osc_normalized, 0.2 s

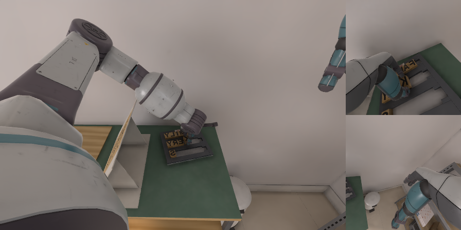R 597 76 1373, 0 0 -100, 100 0 0, 119, tips 21 -14 152, 30 130 154, 6 130 155. L 617 476 872, 1 3 -100, -47 -88 -3, 20, tips 22 -29 153, 23 -84 155, 9 -56 78. Base. Camera 152 65 1494, 53 60 -60, 75 -66 0

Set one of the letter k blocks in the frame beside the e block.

[0.000, 0.000, 0.000, 0.000, 0.000, 0.000, -1.00, 0.000, 0.000, 0.000, 0.000, 0.000, 0.000, 0.000, 0.000, 0.000, -0.015, 0.009, -0.029, -0.007, 0.015, 0.007, 0.91, -0.002, 0.010, 0.003, -0.004, -0.013, 0.003, 0.000, 0.000, 0.000, 0.000, 0.000, 0.000]
